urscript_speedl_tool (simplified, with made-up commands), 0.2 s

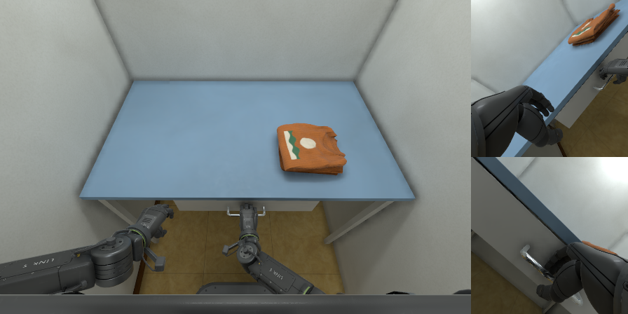R 33 789 287, 0 87 50, 0 -50 87, 27, tips 13 19 104, 18 59 105, 3 58 105, -11 60 102, -23 62 92. L -197 598 191, 4 99 17, -20 17 -97, 31, tips 13 -17 104, 18 -61 105, 3 -61 106, -11 -62 102, -23 -63 92. Base. Head 0 54. Camera 1499, 0 81 58, 100 0 0

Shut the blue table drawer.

right: speedl(in_tool([0.000, -0.004, -0.027, 0.00, 0.00, 0.00]), a=5)
right: rq_move(165)
right: set_thumb([0.000, 0.000, 0.000])
right: set_index([0.000, 0.000, 0.000])
right: set_middle([0.000, 0.000, 0.000])
right: set_ring([0.000, 0.000, 0.000])
right: set_little([0.000, 0.000, 0.000])
left: speedl(in_tool([0.000, 0.000, 0.000, 0.00, 0.00, 0.00]), a=5)
left: rq_move(156)
left: set_thumb([0.000, 0.000, 0.000])
left: set_index([0.000, 0.000, 0.000])
left: set_middle([0.000, 0.000, 0.000])
left: set_ring([0.000, 0.000, 0.000])
left: set_little([0.000, 0.000, 0.000])
set_base([0.000, 0.000, 0.00])
set_head([0.00, 0.00])
